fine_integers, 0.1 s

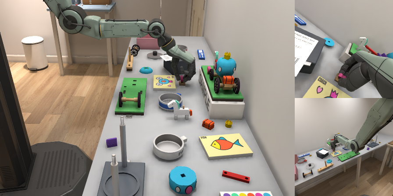R 737 -115 37, 0 0 -100, 98 -22 0, 10, tips 20 40 149, 31 69 150, 8 69 150, -14 48 80. Base. Camera 382 -1191 558, 15 86 -49, 98 -17 0
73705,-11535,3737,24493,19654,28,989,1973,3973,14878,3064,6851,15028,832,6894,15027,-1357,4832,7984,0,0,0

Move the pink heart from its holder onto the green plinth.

73681,-11529,3706,24497,19656,22,0,1976,4604,14707,3063,6622,14886,828,6688,14881,-1357,4832,7589,20,0,0
